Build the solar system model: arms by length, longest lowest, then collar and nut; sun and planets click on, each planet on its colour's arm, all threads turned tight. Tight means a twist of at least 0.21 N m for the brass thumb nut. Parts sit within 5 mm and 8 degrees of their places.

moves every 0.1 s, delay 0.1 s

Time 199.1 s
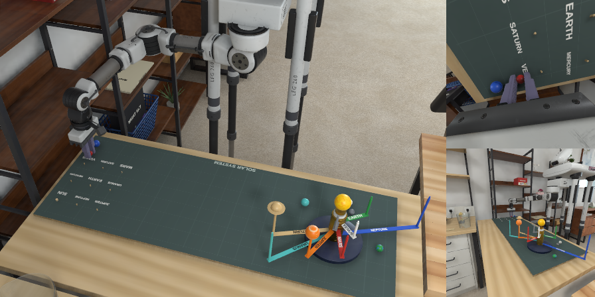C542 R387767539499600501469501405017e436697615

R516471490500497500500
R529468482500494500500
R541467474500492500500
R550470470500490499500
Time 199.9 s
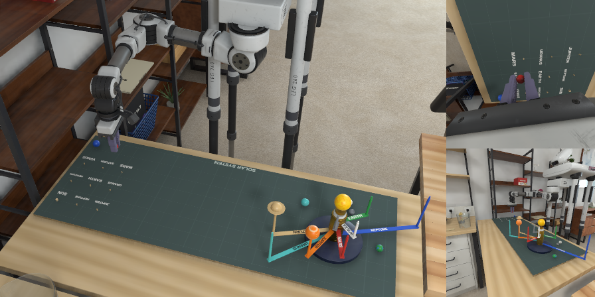C542 R421744519499600500491500400017e434686609

R557482465500489500500
R558484465500489500500
R558485465500489499500
R558485465500489499500
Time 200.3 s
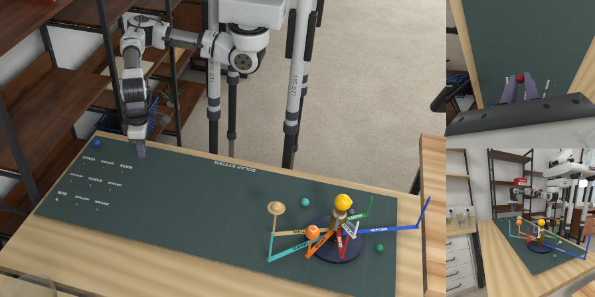C542 R443738506499600501506501400017e432682599

R558486465500489500500
R558487465500488500500
R558488465499488499500
R558489465499489499500
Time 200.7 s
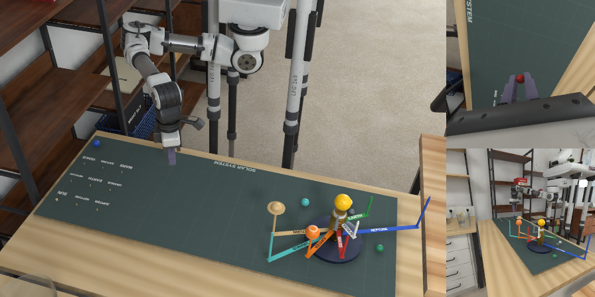C542 R467732492499600501522501403017e431677578

R558489464500489500500
R559489464500489500500
R558490464500489499500
R558490465499488499500
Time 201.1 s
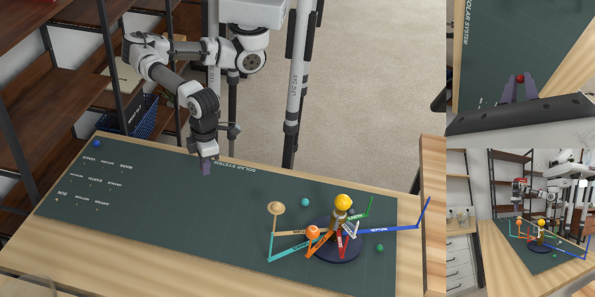C542 R492727478499600501537501407017e436673553

R558491465499488500500
R559492465499488500500
R559493464500489500500
R559494464500489500500
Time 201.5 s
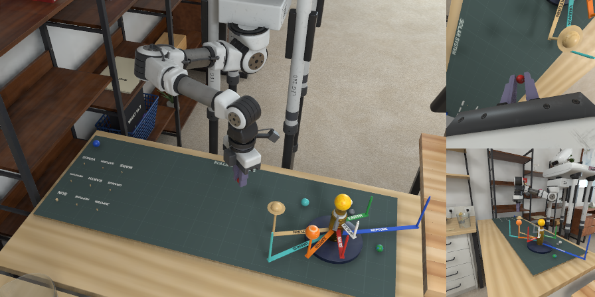C542 R516724463499600500553501415017e450671529

R558494465500489500500
R558495465499488500500
R558496464499488499500
R559498464499489499500
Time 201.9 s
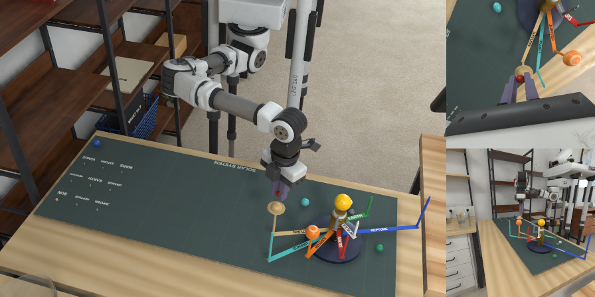C542 R544721447499600501568501427017e476670506

R559499464499489500500
R557501464499489500500
R552504467499489500500
R545507471499491500500
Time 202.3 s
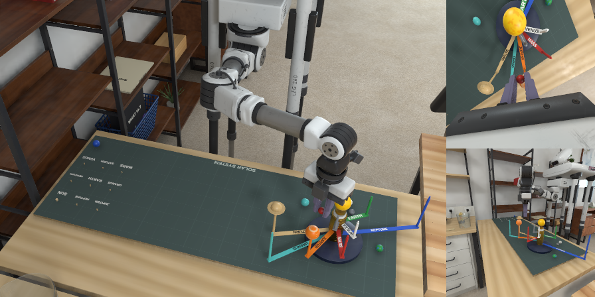C542 R566721434499600501577501437017e497672497

R534509478499493500500
R522511485499495500500
R510510491
R504507495
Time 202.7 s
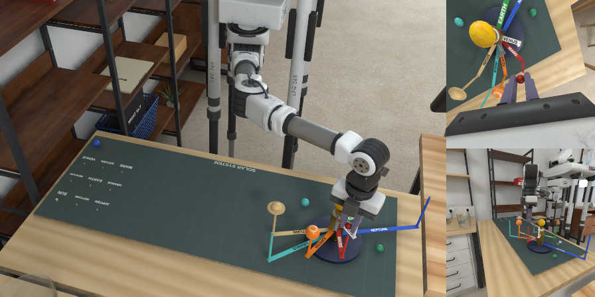C542 R579725427498600500583501444017e518675493

R501504498500500500500
hold
hold
R499500500
hold
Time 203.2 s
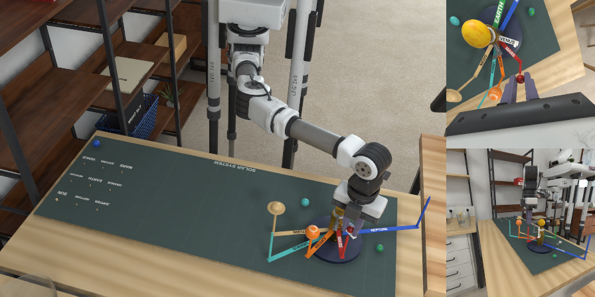C542 R580726426498600499583501444017e520676493

R499503500
R499507501500500499500
R500509501
R500508500
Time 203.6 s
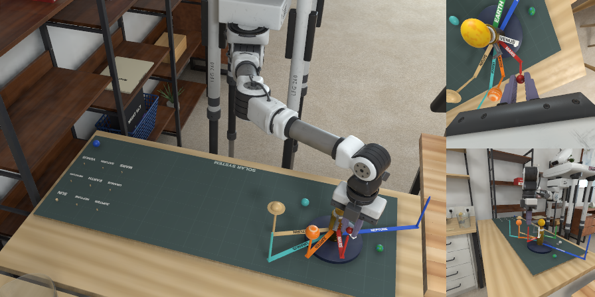C542 R580728426499600500583501444017e518677493

R500506500
R500506500
R499506500
R499506500
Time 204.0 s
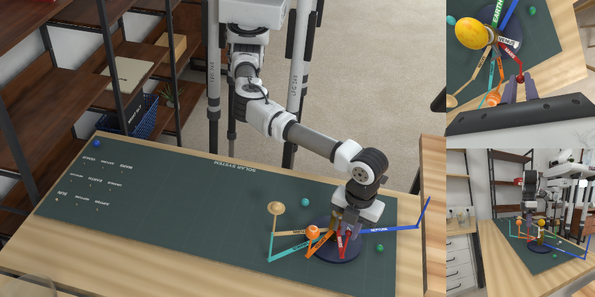C542 R580731426499600500583500444017e518678493

R500506500
R500506500
R500507500
R500510500
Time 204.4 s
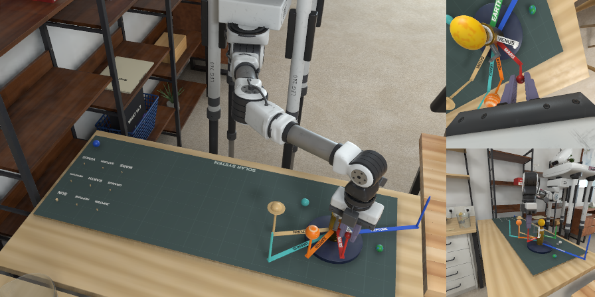C542 R580732426499600499583500444017e518679493

R500512500
R500514500
R499515500
hold
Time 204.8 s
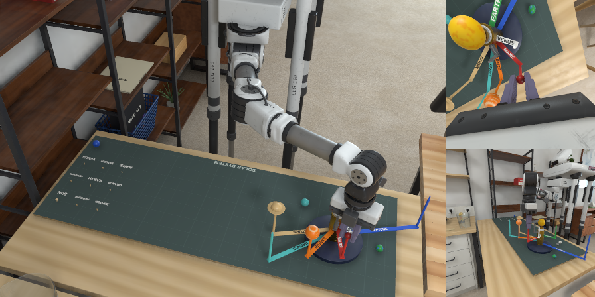C542 R580732426500600499583499444017e518679493

hold
R499512500
R499508500
R499505500
R499502500
R499500500
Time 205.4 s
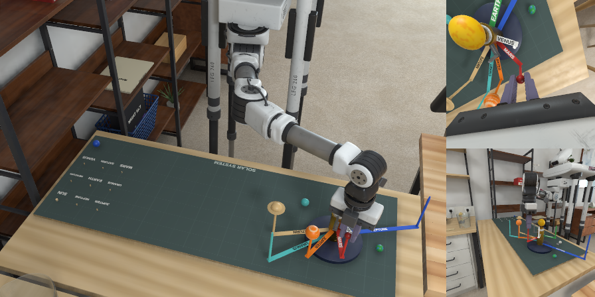C542 R580732426500600499583500444017e518679493

R499499500
hold
hold
R499499500500500500512
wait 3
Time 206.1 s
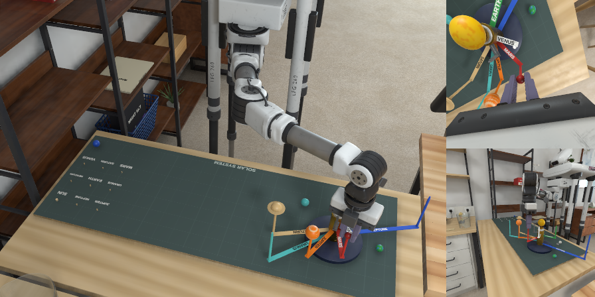C542 R580732426500600500583500444022e518679493

hold
hold
R501498500
R500496500
R502492501500499500505
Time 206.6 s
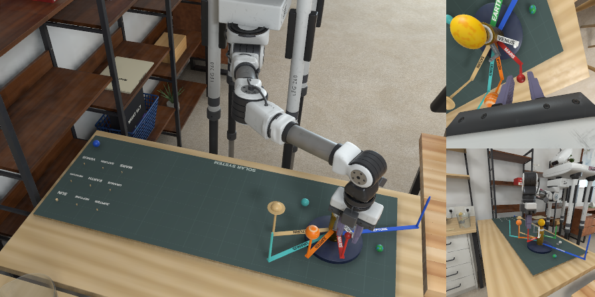C542 R580732426499600500583500444029e518679493

R504487503500498500500
R513483507500494500500
R523483512500489500500
R534491519500484500500
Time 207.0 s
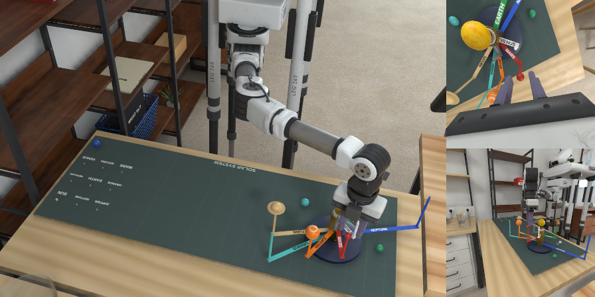C542 R582727427499600500585500448034e519677493

R542501523500481500500
R545515525500479500500
R543529523500480500500
R537542520500483500500
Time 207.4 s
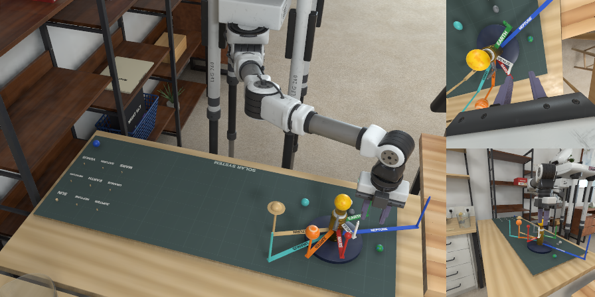C542 R600728438499600499597500475034e529678493

R529551515500487500500
R520555511500491500500
R512552507500494500500
R506542504
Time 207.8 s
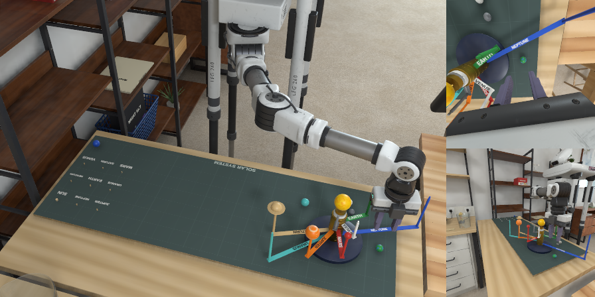C542 R610747443499600499600501491034e534686493

R502531501500499500500
R500520500
R500512500
R500506500
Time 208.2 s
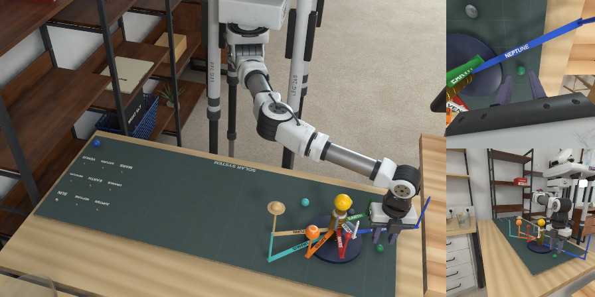C542 R612761445499600500600501495034e536693493

hold
hold
hold
R500504500
R500508500
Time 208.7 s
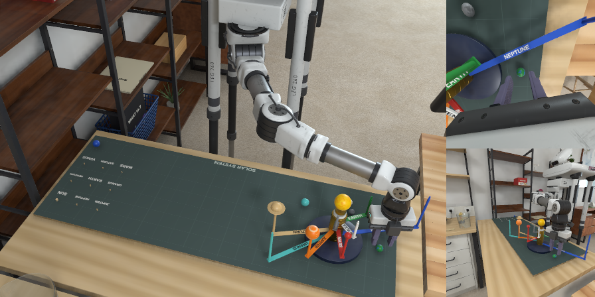C542 R612762445499600500600501494034e536694493

R500512500
R501513500
R501513500
R500511500
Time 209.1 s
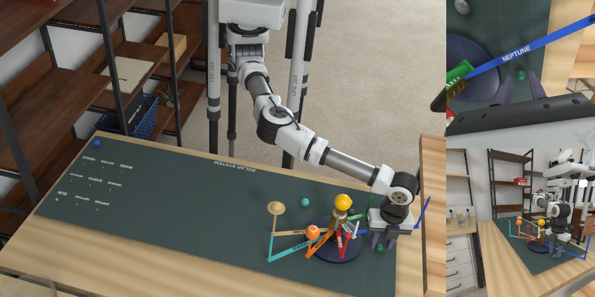C542 R612767445499600500600501495034e536697493

R499508500
R500504500
R500502500
hold
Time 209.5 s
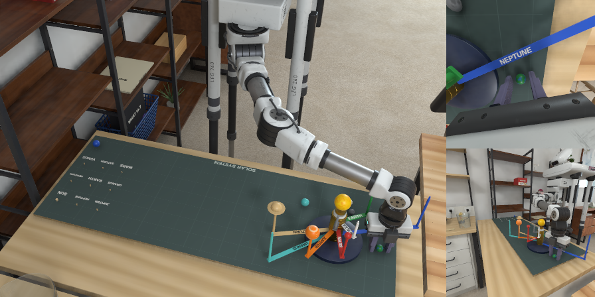C542 R612770445499600500600501494034e536698493

R500500500500499500466
hold
hold
hold
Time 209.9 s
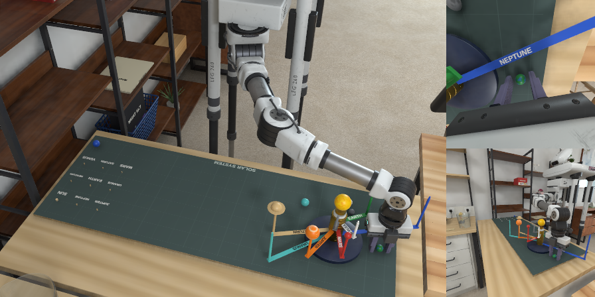C542 R612770445499600500600501495025e536698493

hold
hold
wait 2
R500497500
R500493500
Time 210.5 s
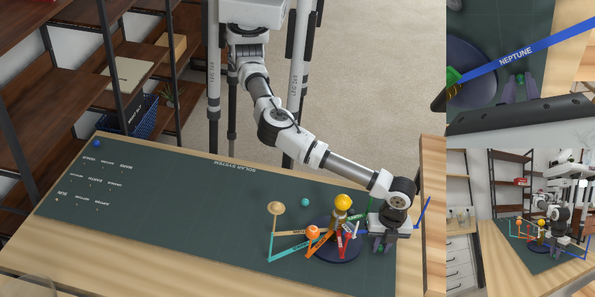C542 R612770445499600500600501495019e536698493

R500486500
R500478501
R499465501
R499453501500499500500
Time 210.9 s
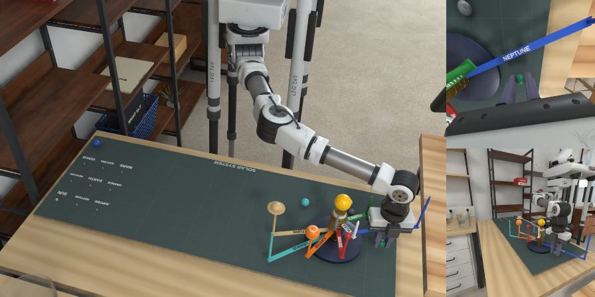C542 R612763445499600499600501495019e536695493

R497442504501495500500
R494438509501489500500
R490442516500482500500
R487451521500477500500
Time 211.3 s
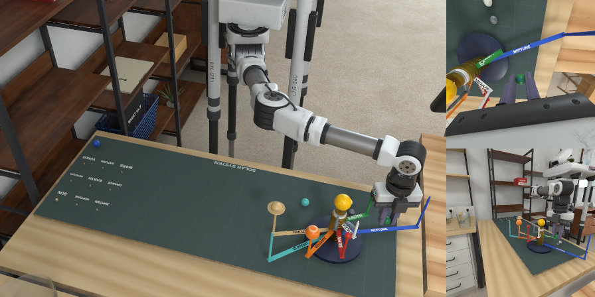C542 R610736448500600499599500510019e530681493

R485466523501474501500
R485480522501474501500
R489492518500478500500
R491499513500484500500
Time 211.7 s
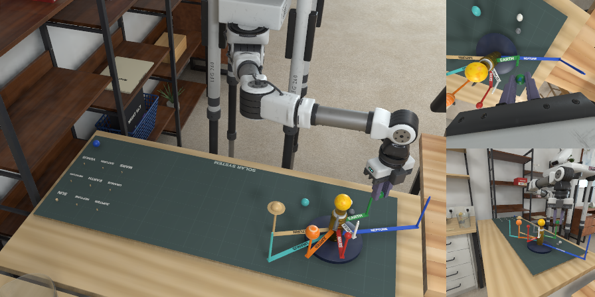C542 R604726457499600499590501544019e521675493

R495501508501490500500
R497501505501495500500
R499501502500498500500
hold
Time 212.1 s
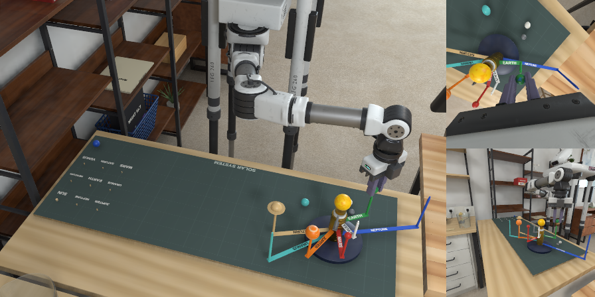C542 R602726460499600500585501553019e518676493

hold
R500504500
R500507501
R500508501
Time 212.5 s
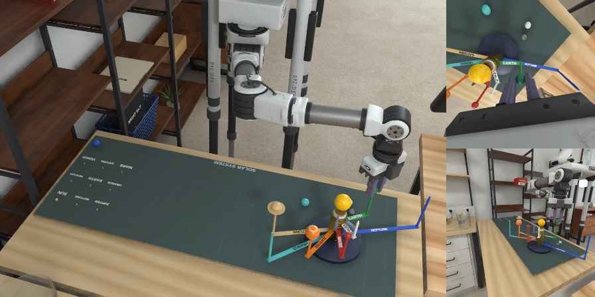C542 R602727460499600500585501553019e518676493

R501507500
R501507500
R500507500
R499506500
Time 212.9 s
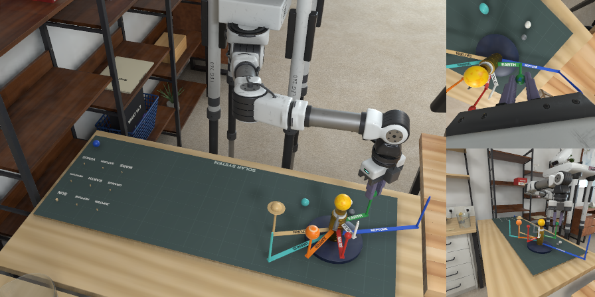C542 R602731460499600500585501553019e518678493

R500505500
R500507500
R500509500
R500511500
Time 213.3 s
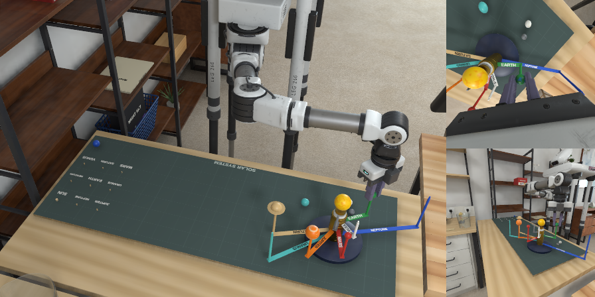C542 R602732460500600499585501553019e518678493

R500509501
R500511501
R500513501
R500514501
R500515501
hold
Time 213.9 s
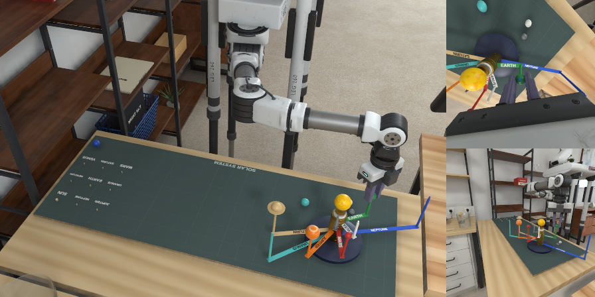C542 R602733460500600498585501553019e517679493

hold
R500511501
R500508500
R500504500
R500501500
R500500500
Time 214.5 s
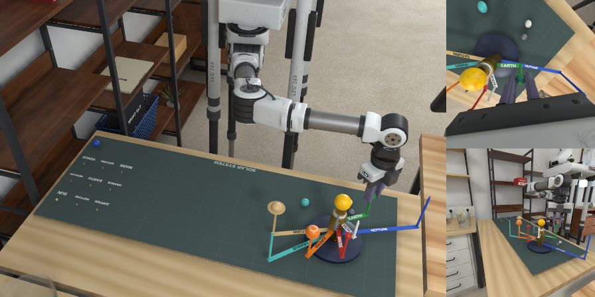C542 R602733460500600499585501553019e518679493

R500499500
hold
R500498500
hold
hold
R500498500499500500513
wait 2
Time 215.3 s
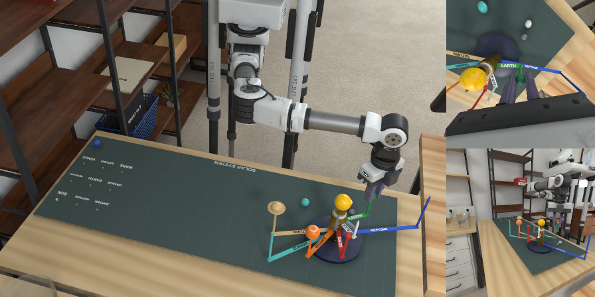C542 R602733460499600499585501553019e518679493

R500498500500500500500
hold
hold
R500500500
R500497500
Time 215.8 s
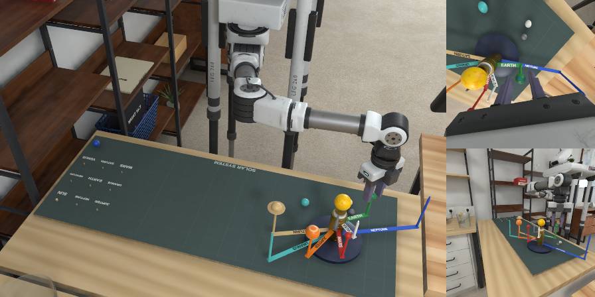C542 R602732460499600499585501553032e518678493

R500489501
R500480502
R499477507500499500500
R498481516500497500500
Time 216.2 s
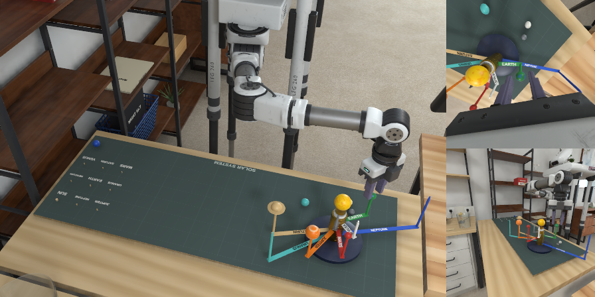C542 R602728460499600499585501553032e518676493

R497498526500495500500
R497521535500493500500
R496542539500493500500
R496555539501493500500
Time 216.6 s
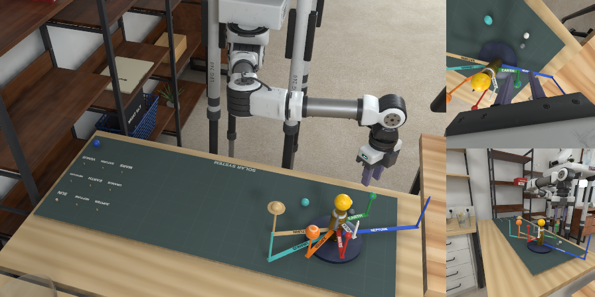C542 R601729472500600499580501560032e512677493

R496559534501494500500
R497556528500495500500
R498548520500497500500
R499537512500498500500
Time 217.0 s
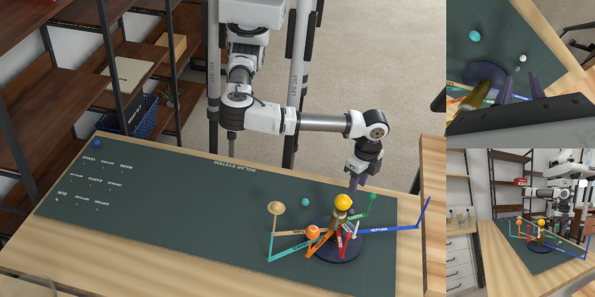C542 R599752486500600499575501566032e509688492

R500524506
R500514502e499512499
R500507500e499509500
Re499504500
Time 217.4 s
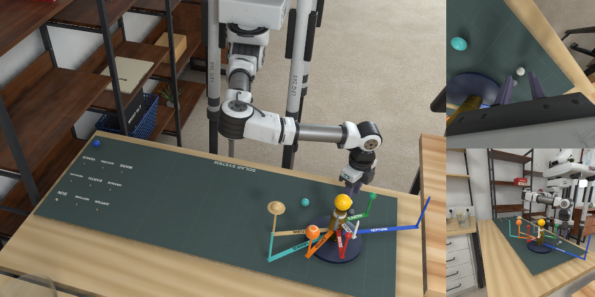C542 R599762488500600499574501567032e509693492

hold
hold
hold
R500504501
R500509501
